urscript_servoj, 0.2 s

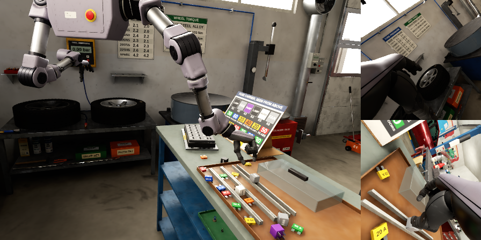R joints -57 41 62 -39 -39 127, -94 -733 83, -37 -35 -86, 40 -90 19, 21, tips 15 22 124, 23 72 125, 5 44 74, -11 40 66, -27 38 59. L joints -25 5 135 0 -45 -2, 408 288 310, 47 8 -88, -88 10 -46, 96, tips 15 12 123, 26 -105 124, 5 -106 125, -16 -106 122, -40 -102 103. Torso joints 714. Base. Camera -1002 -579 508, 94 15 -29, 17 -98 5
servoj([-1.0002, 0.7092, 1.0740, -0.6740, -0.6739, 2.2247]) # right
rq_move(199) # right
set_thumb([0.015, 0.022, 0.124]) # right
set_index([0.023, 0.072, 0.125]) # right
set_middle([0.005, 0.044, 0.074]) # right
set_ring([-0.011, 0.040, 0.066]) # right
set_little([-0.027, 0.038, 0.059]) # right
servoj([-0.4367, 0.0866, 2.3570, -0.0034, -0.7854, -0.0396]) # left
rq_move(0) # left
set_thumb([0.015, 0.012, 0.123]) # left
set_index([0.026, -0.105, 0.124]) # left
set_middle([0.005, -0.106, 0.125]) # left
set_ring([-0.016, -0.106, 0.122]) # left
set_little([-0.040, -0.102, 0.103]) # left
set_torso([0.714])
set_base([0.000, 0.000, 0.0000])

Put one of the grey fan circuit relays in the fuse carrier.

servoj([-0.9503, 0.6866, 0.9199, -0.6959, -0.6113, 2.1770]) # right
rq_move(198) # right
set_thumb([0.015, 0.021, 0.125]) # right
servoj([-0.4359, 0.0865, 2.3563, -0.0041, -0.7851, -0.0396]) # left
set_base([0.000, 0.000, -0.0001])
